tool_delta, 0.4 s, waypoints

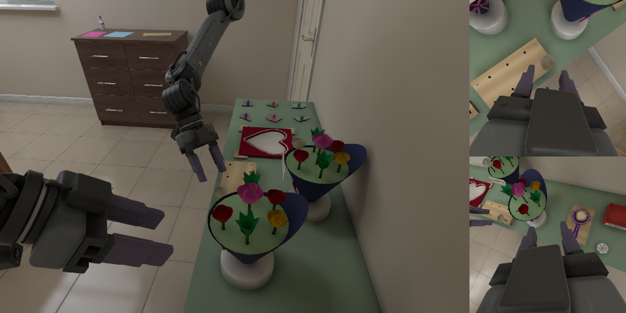R -100 279 221, 71 65 29, 38 0 -93, 50. L -58 439 551, 39 79 -46, -78 2 -62, 52. Base. Camera 559, 0 58 82, 100 0 0

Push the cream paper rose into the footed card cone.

R500500500 L500501518500499499500 B500500500
